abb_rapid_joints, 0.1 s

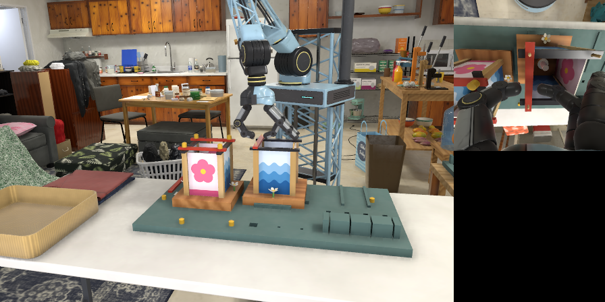R joints 13 42 46 109 -38 45 -63, 641 235 230, -1 4 -100, -44 90 4, 28, tips 0 -27 158, 30 120 161, 0 25 161, -30 123 159. Torso joints 608. Base. Camera 1642 988 542, -71 -64 -27, -66 75 -3
MoveAbsJ [13.3,41.7,45.5,109.3,-38.5,44.8,-63.2], vmax, fine, tool0;
g_MoveTo 27.9;
Set_thumb [0.0,-26.7,158.2];
Set_index [30.3,119.9,161.2];
Set_middle [0.0,24.5,160.5];
Set_ring [-30.3,122.7,158.8];
Set_torso [607.7];
Set_base [0.0,0.0,0.0];

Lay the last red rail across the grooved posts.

MoveAbsJ [14.8,39.2,45.3,110.1,-35.3,45.0,-59.4], vmax, fine, tool0;
g_MoveTo 28.5;
Set_thumb [0.0,-27.2,158.1];
Set_index [30.3,123.2,158.0];
Set_middle [0.0,24.3,160.4];
Set_ring [-30.3,124.3,157.4];
Set_base [0.1,0.0,0.0];
